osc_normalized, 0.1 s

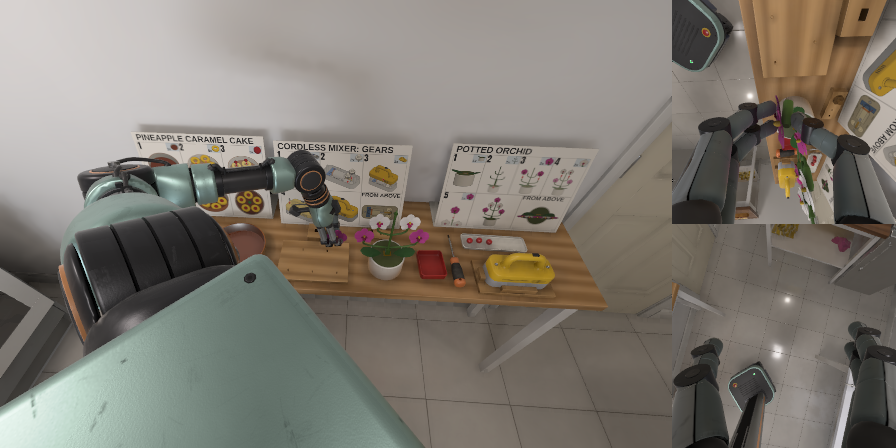R 381 -495 639, 35 -30 -89, -45 -89 12, 126, tips 0 -75 146, 12 74 147, -12 74 147. L 419 441 195, 23 -15 -96, 73 68 7, 13, tips 0 15 144, 12 -16 146, -12 -14 147. Base. Head 50 50. Camera 103 59 833, 41 50 -77, 77 -64 0

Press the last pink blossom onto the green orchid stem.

[-0.002, 0.001, 0.001, 0.000, 0.000, 0.000, -1.00, 0.000, 0.000, 0.000, 0.000, 0.000, 0.000, 0.000, 0.000, 0.000, 0.074, -0.054, 0.107, 0.014, -0.012, 0.024, 1.00, 0.000, 0.000, 0.000, 0.000, 0.000, 0.000, 0.000, 0.000, 0.000, 0.000, 0.000, 0.000, 0.000, 0.000]
